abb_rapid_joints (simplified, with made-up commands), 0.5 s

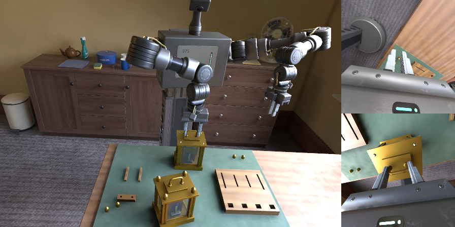R joints 106 13 -108 117 -70 8 26, 431 -90 187, -2 0 -100, -22 -98 0, 49. L joints 124 54 -121 137 -74 11 89, 380 340 238, 0 0 -100, 99 17 0, 14. Torso joints 751. Base. Camera 1220 -407 765, -84 22 -50, 22 97 7
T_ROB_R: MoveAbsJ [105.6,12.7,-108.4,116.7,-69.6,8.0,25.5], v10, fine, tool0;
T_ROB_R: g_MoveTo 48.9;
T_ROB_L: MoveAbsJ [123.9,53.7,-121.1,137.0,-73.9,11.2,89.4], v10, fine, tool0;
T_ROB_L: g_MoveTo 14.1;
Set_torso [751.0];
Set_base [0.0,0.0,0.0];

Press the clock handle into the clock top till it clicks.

T_ROB_R: MoveAbsJ [105.1,12.6,-108.6,116.5,-69.5,7.6,25.3], v10, fine, tool0;
T_ROB_R: g_MoveTo 39.1;
T_ROB_L: MoveAbsJ [123.8,53.7,-121.1,137.0,-73.8,11.0,89.4], v10, fine, tool0;
